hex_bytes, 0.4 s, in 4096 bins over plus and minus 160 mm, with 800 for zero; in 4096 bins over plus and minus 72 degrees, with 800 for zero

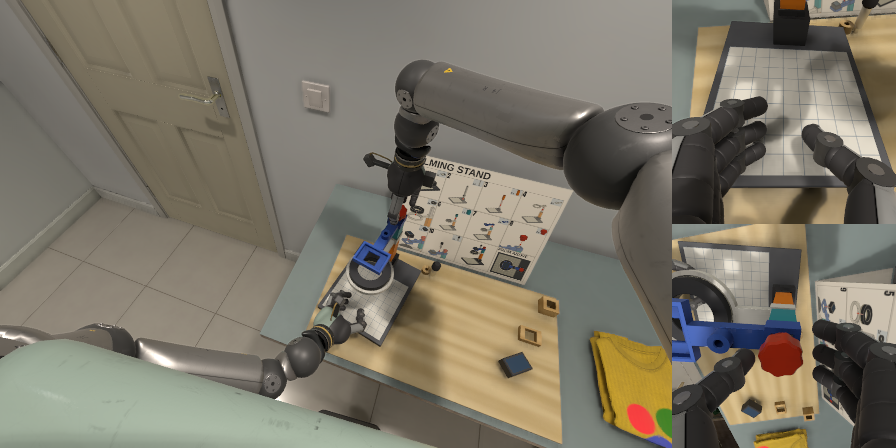R 149 579 477, 3 100 1, 42 -3 91, 50, tips 0 -35 145, 23 33 147, 0 33 147, -23 33 146. L 42 815 327, 48 56 67, 81 1 -58, 30, tips 0 25 144, 23 -23 147, 0 -23 147, -23 -23 147. Base. Camera 1633, 0 80 60, 100 0 0

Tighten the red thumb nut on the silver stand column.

7E77F37FA7F18163969B7800800800800800800800800800800800800800800800800800800C32800800800800800800800800800800800800800800800
